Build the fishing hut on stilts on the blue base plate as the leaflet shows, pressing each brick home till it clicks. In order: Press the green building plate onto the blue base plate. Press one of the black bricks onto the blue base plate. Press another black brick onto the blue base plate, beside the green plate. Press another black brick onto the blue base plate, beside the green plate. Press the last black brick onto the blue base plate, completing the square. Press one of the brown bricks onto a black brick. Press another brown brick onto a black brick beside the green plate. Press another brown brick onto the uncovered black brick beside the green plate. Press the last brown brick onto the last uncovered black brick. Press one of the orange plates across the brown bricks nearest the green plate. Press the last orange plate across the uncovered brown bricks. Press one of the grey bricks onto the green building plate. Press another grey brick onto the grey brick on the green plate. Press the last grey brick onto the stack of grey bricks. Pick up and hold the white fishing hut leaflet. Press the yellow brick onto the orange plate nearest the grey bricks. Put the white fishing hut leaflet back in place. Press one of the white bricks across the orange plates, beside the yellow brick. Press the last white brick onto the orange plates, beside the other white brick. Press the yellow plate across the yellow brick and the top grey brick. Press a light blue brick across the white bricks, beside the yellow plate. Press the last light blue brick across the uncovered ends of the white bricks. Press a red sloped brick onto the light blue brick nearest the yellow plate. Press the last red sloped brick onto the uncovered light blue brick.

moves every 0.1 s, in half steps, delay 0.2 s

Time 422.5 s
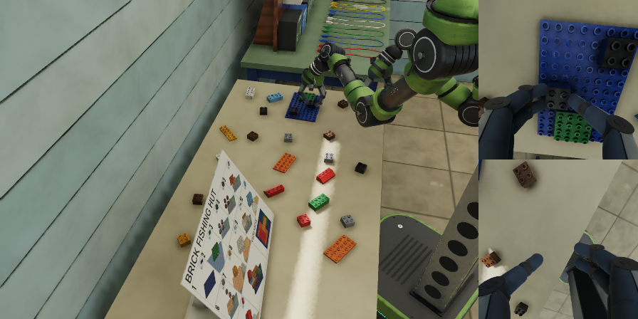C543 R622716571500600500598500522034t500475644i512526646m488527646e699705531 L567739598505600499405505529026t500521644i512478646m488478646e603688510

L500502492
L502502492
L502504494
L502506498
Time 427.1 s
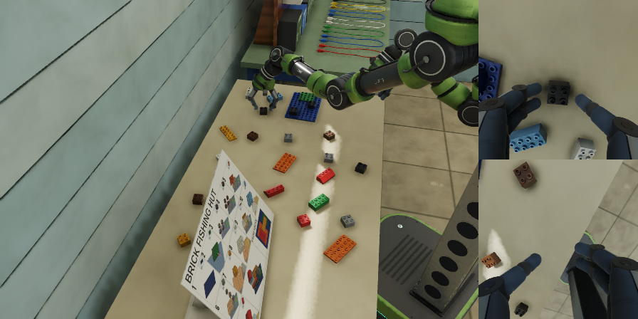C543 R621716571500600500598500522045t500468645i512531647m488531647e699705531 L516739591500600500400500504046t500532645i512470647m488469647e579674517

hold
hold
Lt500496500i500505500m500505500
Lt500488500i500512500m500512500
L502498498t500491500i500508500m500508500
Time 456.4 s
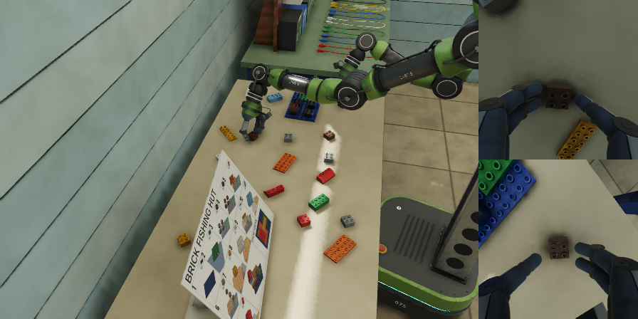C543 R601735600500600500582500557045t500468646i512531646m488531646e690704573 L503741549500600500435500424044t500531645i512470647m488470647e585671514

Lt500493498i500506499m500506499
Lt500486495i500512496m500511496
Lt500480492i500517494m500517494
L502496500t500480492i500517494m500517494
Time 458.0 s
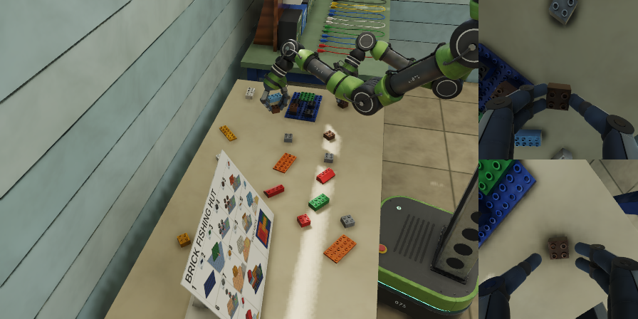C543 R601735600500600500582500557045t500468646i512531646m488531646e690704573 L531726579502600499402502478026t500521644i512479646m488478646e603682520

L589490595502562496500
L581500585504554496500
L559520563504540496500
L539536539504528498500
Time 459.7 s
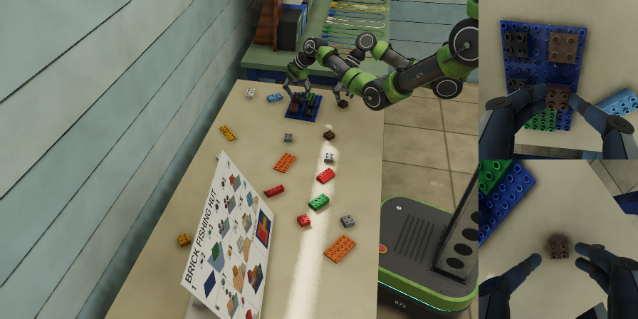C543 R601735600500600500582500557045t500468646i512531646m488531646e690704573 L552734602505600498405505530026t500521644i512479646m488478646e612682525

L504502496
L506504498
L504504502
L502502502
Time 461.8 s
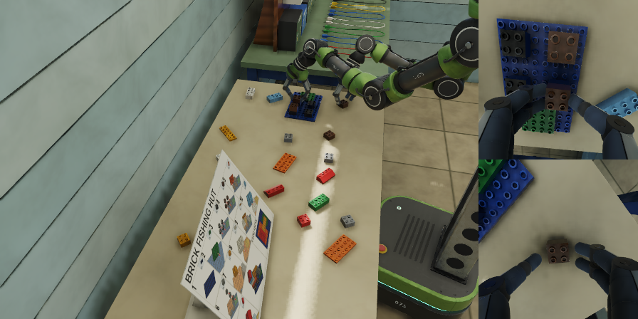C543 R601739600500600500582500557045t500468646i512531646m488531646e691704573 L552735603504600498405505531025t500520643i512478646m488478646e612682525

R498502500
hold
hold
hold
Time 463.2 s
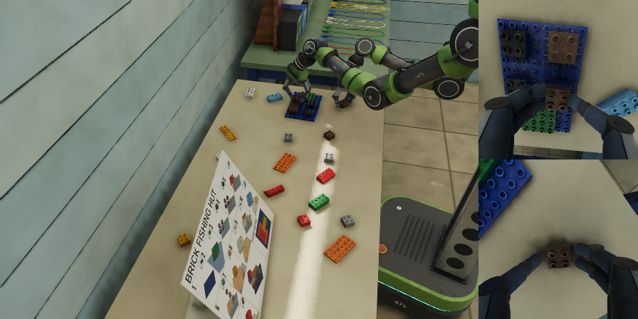C543 R601741600500600500582500557037t500473646i512527647m488527646e691704573 L552735603505600498405505530026t500521644i512478646m488477646e612682525

Rt500513495i500491497m500491497 L504482492500498502500t500503500i500497500m500497500
Rt500520491i500485495m500485495 L504462484500492504500t500503500i500496500m500496500
Rt500521492i500483495m500483495 L505444456502474504500t500507501i500494500m500494500
Ri500483494m500483494 L507440422502454500500t500507501
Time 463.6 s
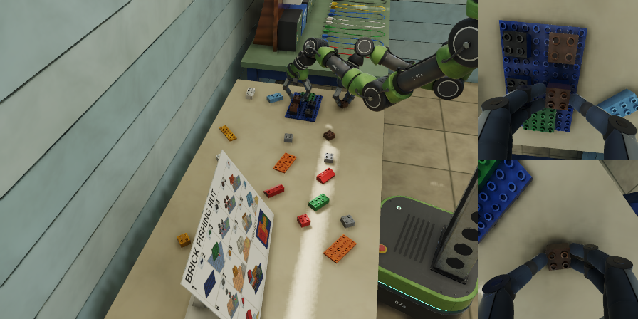C543 R600741600500600500582500557026t500479644i512522646m488523646e691704573 L552732602504600498404504529033t500524644i512474646m488474646e612683525

Ri500482494m500482494 L508456384506432496500
R500496498 L508476362510416494500
R500486498 L510496352516408494500
R496470496500498500500 L510506354520406496500t500501500
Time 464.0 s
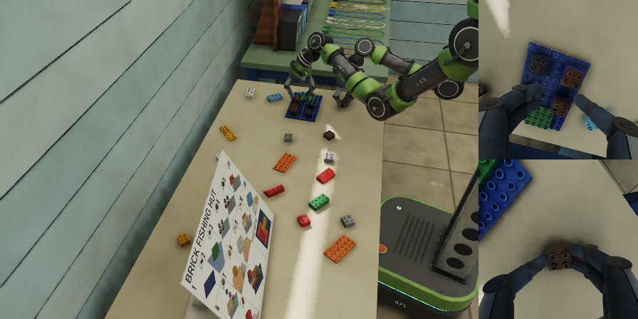C543 R601741600500600500582500557025t500479644i512522646m488522646e691704573 L553724585505600503400505493044t500531645i512470646m488470646e616690515

R472454496502488500500 L510510360526406498500
R442444493502474500500 L510512364530406500500
R408450491504452498500 L508512370536408501500
R386460490504432496500 L506512374538410503500
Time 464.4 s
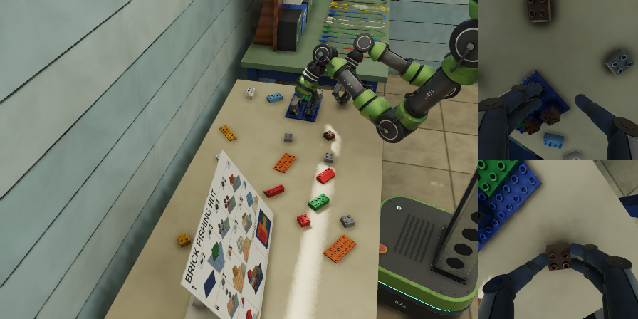C543 R596734600500600501578500562025t500479644i512522646m488522646e685703575 L555725560499598521420512441045t500532645i512469646m488469646e623699498

R380474490504426496500 L506508380542412503500
R388484490504430496500 L506506384544414503500
R412498491502446498500 L506502390546414501500
R434510493502464500500 L507502396544414501500
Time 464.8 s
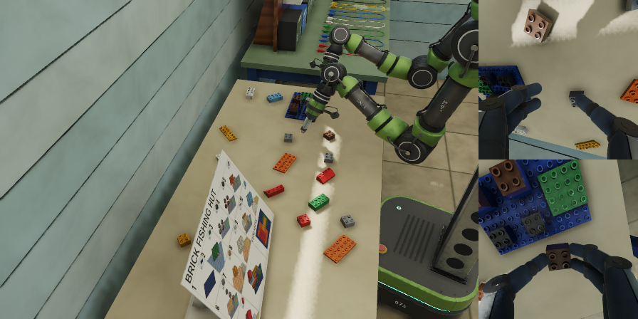C543 R576729598502600504546496589025t500479644i512522646m488522646e661694582 L555727539480589541461531413045t500532645i512469646m488469646e635705481

R464520497502482500500 L505500402544414499500
R484522498 L505502408542414497500
R498516500 L499500414542414493500
L495500418542412491500
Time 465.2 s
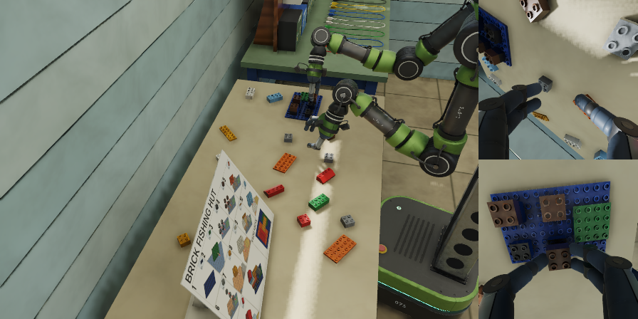C543 R567731597502600505531494595025t500479644i512522646m488522646e652688584 L555727521456577547508555417045t500532645i512469646m488469646e649705470

L491500420542412491500
L487500422540412491500
L483502424540412489500
L479500426540412489500
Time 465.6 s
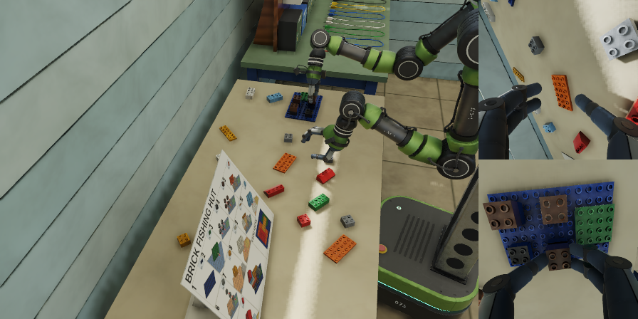C543 R566733597502600505531495595025t500479644i512522646m488522646e652689584 L553727506436568536549572450045t500532645i512469646m488469646e657704468

L477500426540410487500
L477498426538410487500
L481498424538412485500
L485498422538412485500
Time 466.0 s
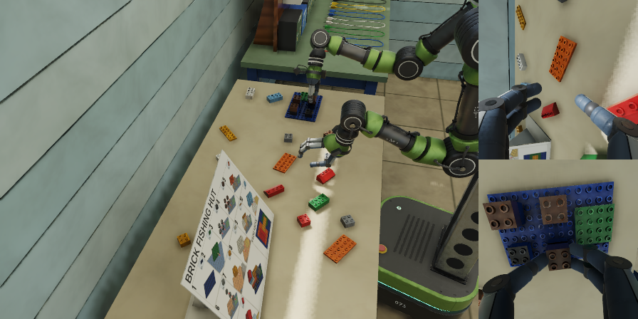C543 R567733597502600505531495595025t500479644i512522646m488522646e652689584 L549727492427567514568573502045t500532645i512469646m488469646e658704470

L493498418540412485500
L501498416540412483500
L511498412540412483500
L519498410538414481500
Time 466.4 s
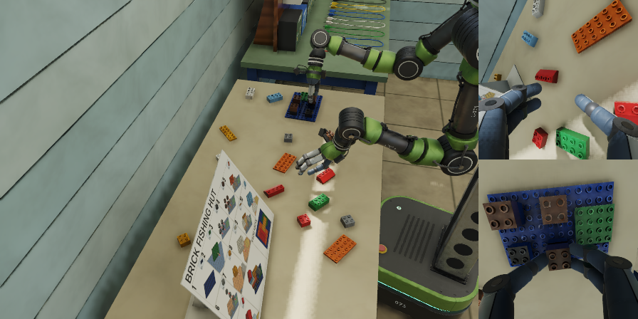C543 R566733597502600505531495595025t500479644i512522646m488522646e652689584 L547727478432573492559560554045t500532645i512469646m488469646e656705473

L527496408538414481500
L535496405538412481500
L539496401538412481500
L541496397538412479500
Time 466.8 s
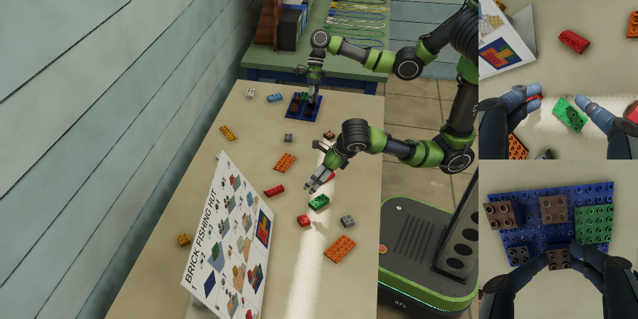C543 R567733597502600505531495595025t500479644i512522646m488522646e652689584 L551727461450584479524537590045t500532645i512469646m488469646e654705475

L538498393538414477500
L538498387538414475500
L534498384536418473500
L530498386536424471500
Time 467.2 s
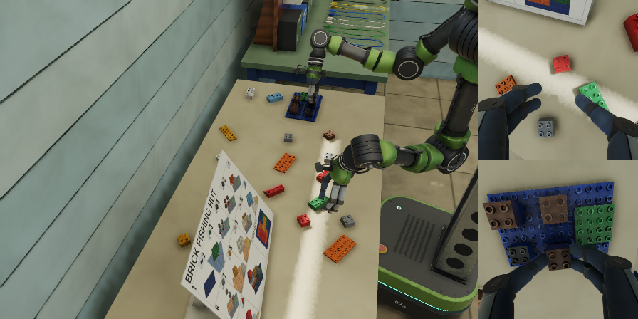C543 R567733597502600505531495595025t500479644i512522646m488522646e652689584 L559727442473594480476514596045t500532645i512469646m488469646e647705474

L527498398532436476500
Rt500518493i500481493m500482493 L523496414528448478500
L517496436520464484500
L511496456514476488500
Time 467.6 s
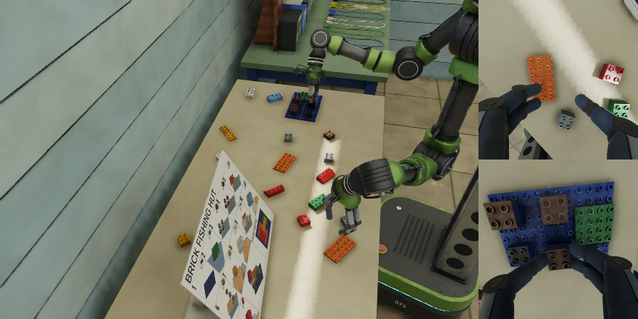C543 R566733597502600505531495595025t500479644i512522646m488522646e652689584 L564727423494600494440501580045t500532645i512469646m488469646e637705466

R504500502 L508496478506486494500
hold
L504498498
hold
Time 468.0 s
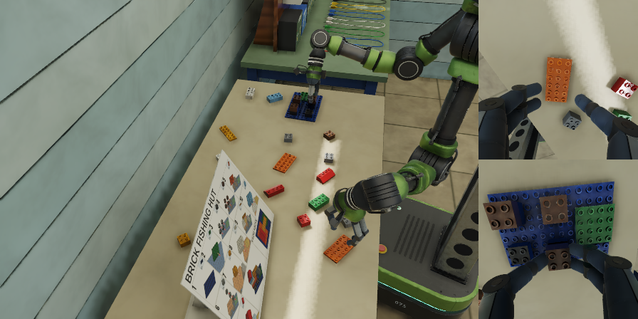C543 R567733597502600505531494595025t500479644i512522646m488522646e652689584 L565727418500600501431500572045t500532645i512469646m488469646e634704461

R502498500
hold
hold
L502498504
R504498500
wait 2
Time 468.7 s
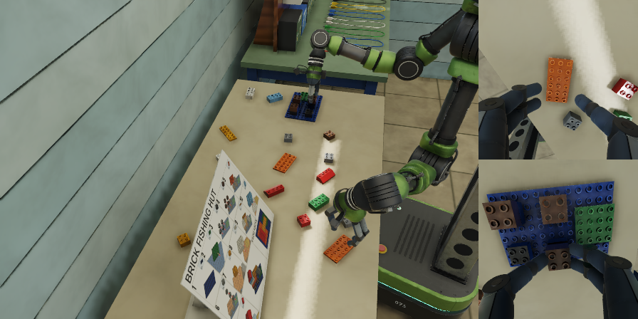C543 R567733597502600505531494595025t500479644i512522646m488522646e652689584 L565727418500600500431500572045t500532645i512469646m488469646e634704462

L502500500
R502498502
hold
Lt500503501i500497501m500498501
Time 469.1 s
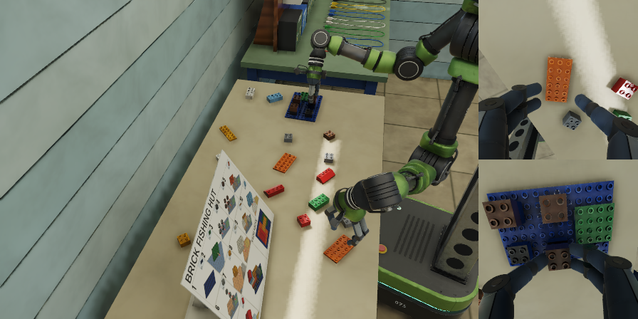C543 R567733597502600505531494595025t500479644i512522646m488522646e653689584 L565727418500600500431500572045t500532645i512469646m488469646e634704462

Lt500513504i500487503m500487503
Lt500528504i500477503m500472503
Lt500536500i500465500m500468500
Li500469497m500470497
Lt500518496i500479497
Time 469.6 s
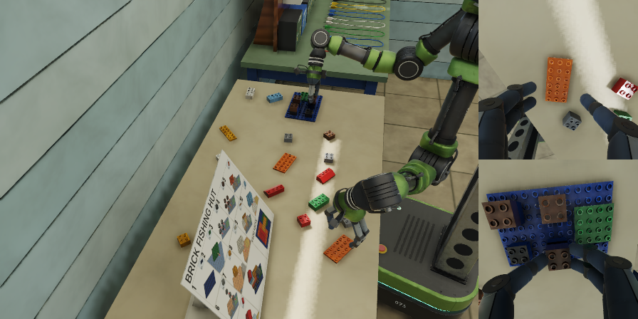C543 R567733597502600505531494595025t500479644i512522646m488522646e652689584 L565727418500600500431500572083t500551649i512453650m488450650e634704462

Lm500490498
Li500497499
hold
R502502500 Lt500492500i500509500m500509500
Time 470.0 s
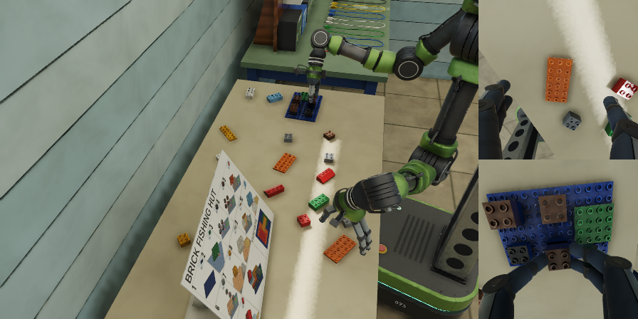C543 R567733597502600505531494595025t500479644i512522646m488522646e652689584 L565727418500600500431500572126t500575646i512426647m488426647e634704462

R504506500498498500500 Lt500488500i500512500m500512500
R504508500 Lt500489500i500511500m500511500
R504508500 Lt500490499i500509499m500509499
R504506500 Lt500495501i500503501m500504501
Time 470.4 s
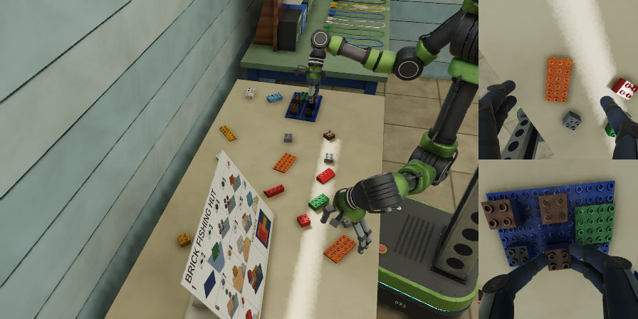C543 R567734597502600504531495595025t500479644i512522646m488522646e652689584 L565727418500600500431500572110t500564646i512438647m488438647e634704462

R504502502 Lt500498500i500501500m500501500
R504502504 Lt500495500i500504500m500504500
R502502504 Lt500486501i500512501m500511501
R500502504 Lt500499500i500499500m500500499
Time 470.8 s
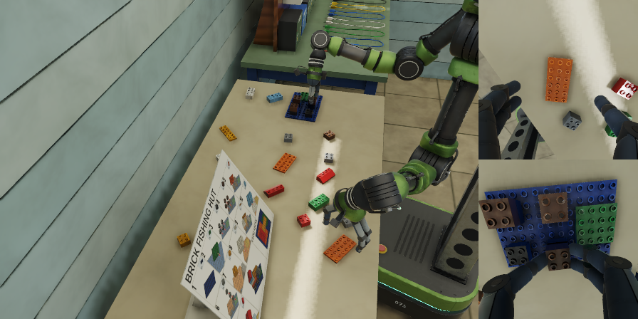C543 R567734597502600504530495595025t500479644i512521646m488522646e653689584 L565727418500600500431500572099t500558646i512442647m488442647e634704462

R498502502 Li500498499m500498499
R498502498 Lm500496499
R500502496 Lt500503499
R502502496
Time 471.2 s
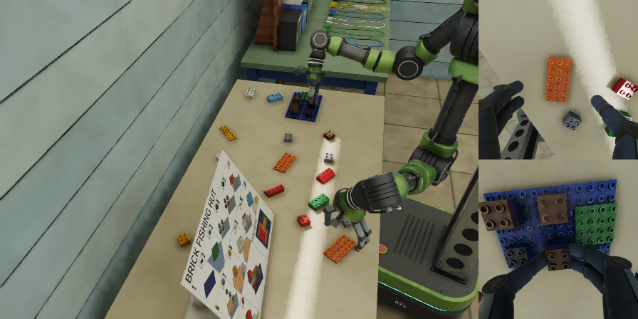C543 R567734597502600504531495595025t500479644i512521646m488522645e652688584 L565727418500600500431500572095t500556646i512444647m488444647e634704462

R504504498
R506508500t500518494m500482494
R506516502
R506520502
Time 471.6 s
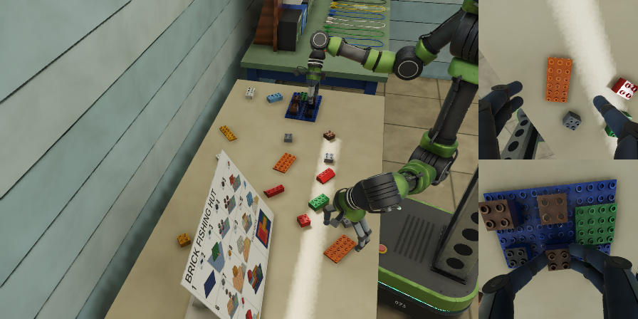C543 R567734597502600504531495595025t500479644i512521646m488522645e652689584 L565727418500600500431500572097t500558645i512444646m488444647e634704462

R504524500 L502498502
R504522500
Rt500521492i500484495m500484495
hold
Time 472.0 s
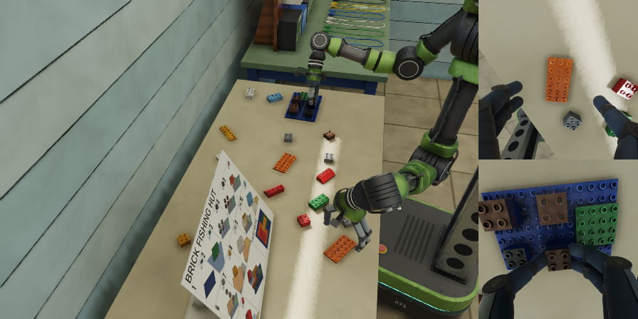C543 R567735597501600504531495595025t500479644i512521646m488522645e652689584 L566727418500600500431500572097t500558645i512444646m488444647e634704462

hold
hold
hold
L500496502
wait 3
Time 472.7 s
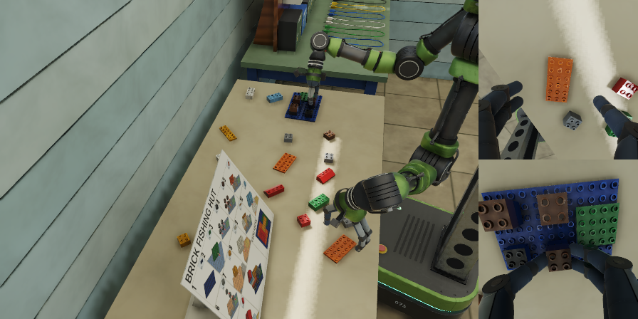C543 R566735597501600505530495595025t500480644i512522646m488522645e652689584 L566727418500600500431500572097t500558645i512444646m488444647e634704462

R506510502t500515494i500487496m500487496 L500500502498498502500t500496500i500505500m500504500
R506502502t500505498i500495499m500495499 L500502502498496504500t500488500i500512500m500512500
R506498502t500499500i500501500m500501500 L500504504498494504500t500488500i500513499m500512499
R504496500t500498500i500502500m500502500 L500502502498494504500t500488495i500512494m500512494
R504484500t500498500i500503500m500503500 L502502500498494506500t500488488i500513487m500513487
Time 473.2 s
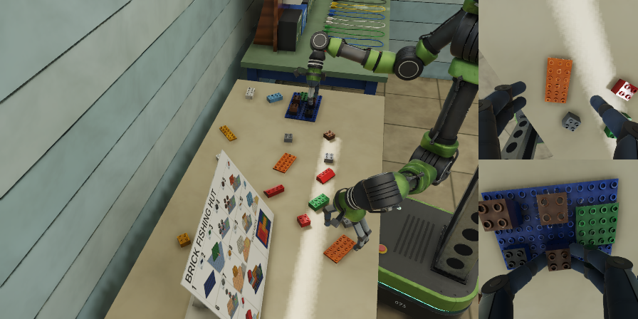C543 R567735597502600504530495595027t500478644i512522646m488523646e652689584 L565727418499600499430500571078t500548646i512453646m488453646e635704463

R506468494500502500500t500497500i500504500m500504500 L502504500498494506500t500487485i500512486m500512486
R511456464500510502500t500493501i500506500m500506500 L502506500t500489489i500511490m500511490
R519458428500520502500m500505501 L502508500t500499500i500500499m500500499
R526472394498536502500t500495502i500504501 L502512500t500495498i500503498m500503498
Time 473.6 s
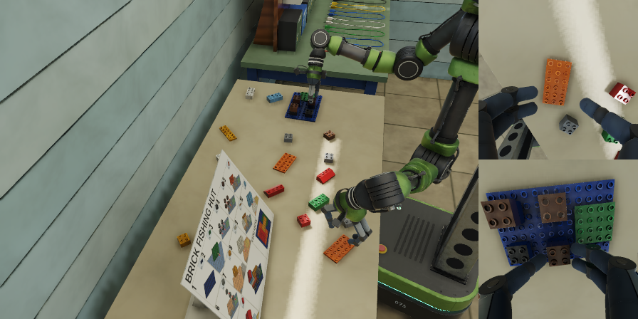C543 R567731596502600504532495595036t500474644i512527646m488527646e653689583 L565728418496600498427498568046t500533631i512470632m488469632e636705464

R530488372498550504500t500497501 L504518500500502500500t500498498i500503499m500503499
R532500362496558504500m500501500 L504520502t500498497i500502498m500502498
R534506362496562504500 L504520502500504498500t500498499i500502500m500502500
R532508370494558504500 L502518502500504498500i500501500m500501500
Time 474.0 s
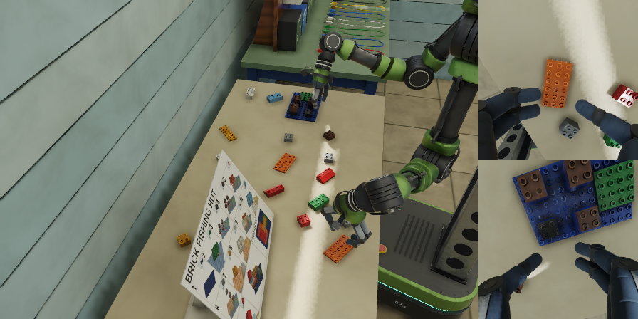C543 R572728574501600503556497582045t500469646i512531647m488530647e663696573 L565731418496600498428498569041t500530630i512472631m488472631e637705465

R528514380494550504500 L502520502502504496500
R523522404496538502500 L502516500502504498500
R519528428498526502500 L504514500500504498500
R511530460498514500500 L504510500500502498500
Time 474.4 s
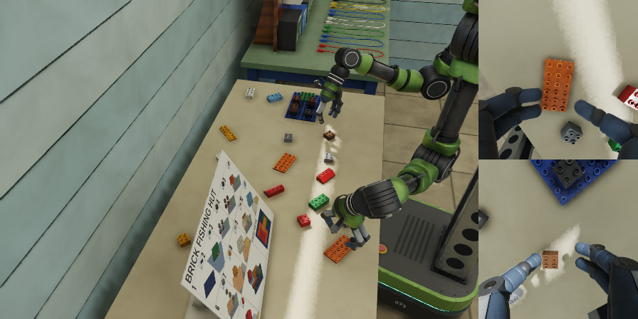C543 R577730552500600501580500561045t500468646i512531647m488531646e673700566 L565735418498600499429499571038t500528630i512473631m488473631e637705465

R508528482 L504508502500502498500
R502518496 L502506500502502498500
L502506500
L502506500502502498500
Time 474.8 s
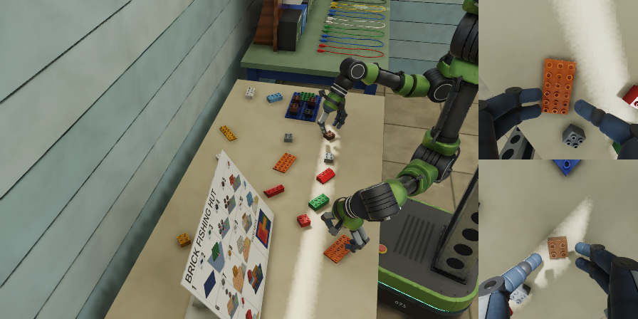C543 R578735547500600500583500555045t500468646i512531647m488531646e676701564 L565737418499600499430500572038t500528630i512473631m488473631e637705465

L502504500
L502502500500502500500
hold
hold
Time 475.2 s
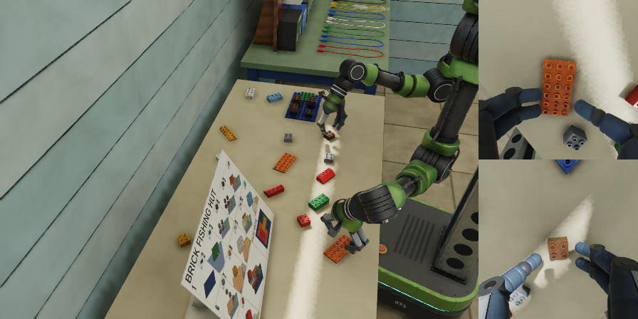C543 R578735547500600500583500556045t500468646i512531647m488531646e676701564 L565738418500600500431500573038t500528630i512473631m488473631e636705464

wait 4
L504498500
hold
hold
hold
R502512502500498502500
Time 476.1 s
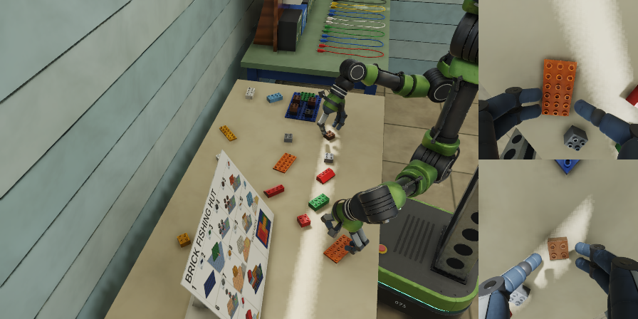C543 R578735547500600500583500556045t500468646i512531647m488531646e676701564 L566738418500600500431500573038t500528630i512473631m488473631e637705464

R502526502500496502500
R502532502
R502526500
R502514500500500500500
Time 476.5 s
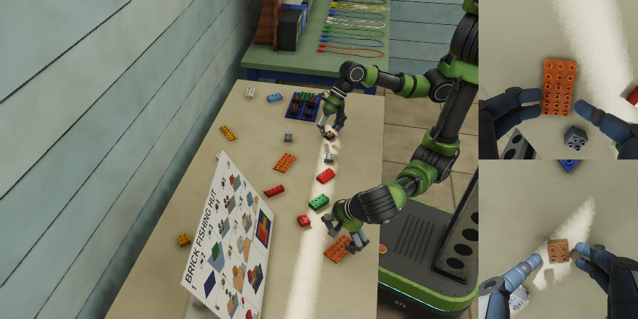C543 R578739547499600500582500557045t500468646i512531647m488531646e677702564 L566738418500600500431500573038t500528630i512473631m488473631e637705464

hold
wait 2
Rt500508500i500491500m500492500
Rt500512500i500488500m500488500
Rt500505500i500496500m500496500
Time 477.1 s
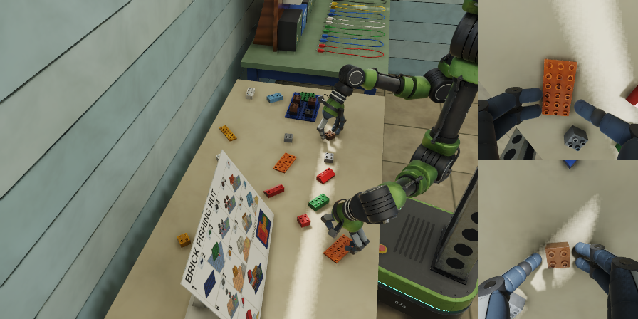C543 R578741547500600500582500557045t500468646i512531647m488531646e677702564 L566738418500600500431500573038t500528630i512473631m488473631e637705464

Rt500507498i500494498m500495499
Rt500514495i500488496m500489497
Rt500522491i500482494m500482494
R502490500t500521491i500482494
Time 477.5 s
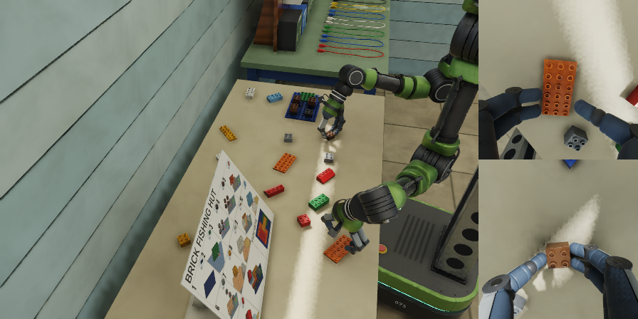C543 R578741547500600500582500557028t500477645i512523646m488523646e677702564 L566738418500600500431500573038t500528630i512473631m488473631e637705464

R502476502t500521491i500482494m500482494
R494460518502492500500
R483448546502480500500
R467446578502460498500
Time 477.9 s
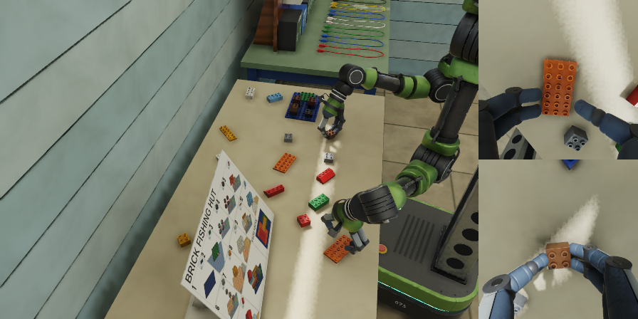C543 R578738547500600500582500557025t500479644i512522646m488522646e676701564 L566738418500600500431500573038t500528630i512473631m488473631e637705464

R454454607504440498500
R448468619504428496500
R448480619504426496500
R455492603504438496500
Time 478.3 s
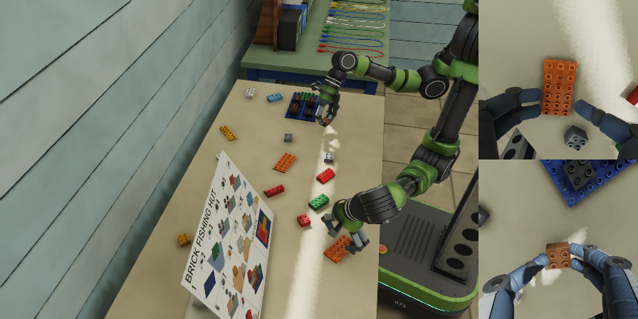C543 R571730562500600502564498577025t500479644i512522646m488522646e663697570 L566738418500600500431500573038t500528630i512473631m488473631e637705464

R465504583502454498500
R479516554502472500500
R490522528502486500500
R498520510
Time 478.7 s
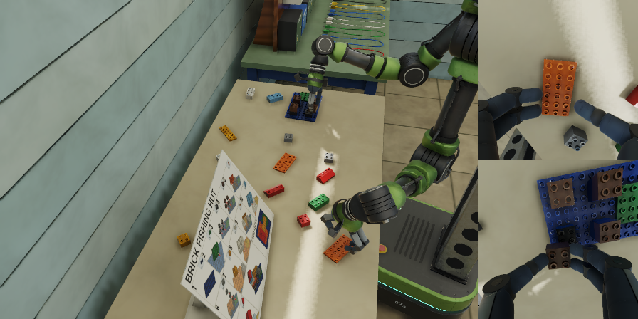C543 R563729579501600504533496594025t500479644i512522646m488522646e651689577 L566738418500600500431500573038t500528630i512473631m488473631e637705464

hold
hold
hold
hold
